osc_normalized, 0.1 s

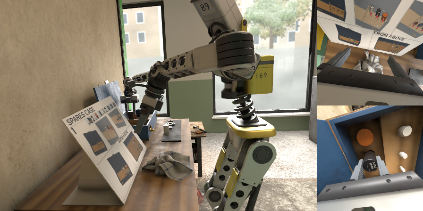R 589 -342 84, 0 0 -100, -100 5 0, 36. L 431 275 181, 42 -2 -91, -5 -100 0, 110. Base. Camera 310 1045 403, 7 -98 -19, -100 -5 -6

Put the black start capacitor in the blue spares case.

[0.003, 0.001, -0.011, 0.000, 0.000, 0.000, 0.53, 0.000, 0.000, 0.000, 0.000, 0.000, 0.000, -1.00, 0.000, 0.000, 0.000]
